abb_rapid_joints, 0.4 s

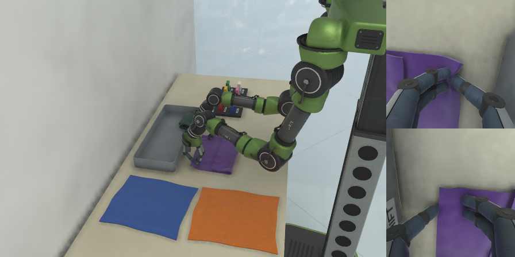R joints -9 15 82 7 -61 168, 604 -127 19, -6 -2 -100, -94 -33 7, 34, tips 0 -26 146, 12 25 146, -12 25 147. L joints -19 12 88 -16 -67 -152, 568 81 29, -8 -1 -100, 99 12 -8, 0, tips 0 8 145, 12 -8 146, -12 -9 146. Torso joints 658. Base. Camera 5 1274 1080, 36 -75 -55, -91 -40 -4
T_ROB_R: MoveAbsJ [-9.1,14.5,82.0,7.1,-60.8,168.2], vmax, fine, tool0;
T_ROB_R: g_MoveTo 33.8;
T_ROB_R: Set_thumb [0.0,-26.1,145.5];
T_ROB_R: Set_index [11.5,25.1,146.4];
T_ROB_R: Set_middle [-11.5,24.6,146.8];
T_ROB_L: MoveAbsJ [-18.8,11.6,87.6,-16.1,-67.1,-152.2], vmax, fine, tool0;
T_ROB_L: g_MoveTo 0.0;
T_ROB_L: Set_thumb [0.0,8.2,145.3];
T_ROB_L: Set_index [11.5,-8.5,146.2];
T_ROB_L: Set_middle [-11.5,-8.8,145.8];
Set_torso [658.2];
Set_base [0.0,0.0,0.0];

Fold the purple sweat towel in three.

T_ROB_R: MoveAbsJ [-9.1,14.5,81.2,7.2,-60.1,168.1], vmax, fine, tool0;
T_ROB_R: g_MoveTo 24.0;
T_ROB_R: Set_thumb [0.0,-20.9,145.4];
T_ROB_R: Set_index [11.5,20.3,146.4];
T_ROB_R: Set_middle [-11.5,19.8,146.8];
T_ROB_L: MoveAbsJ [-18.7,11.7,87.5,-16.0,-67.1,-152.2], vmax, fine, tool0;
T_ROB_L: Set_thumb [0.0,-4.8,139.1];
T_ROB_L: Set_index [11.5,1.8,142.3];
T_ROB_L: Set_middle [-11.5,-0.3,142.2];
Set_base [-0.1,0.1,0.0];
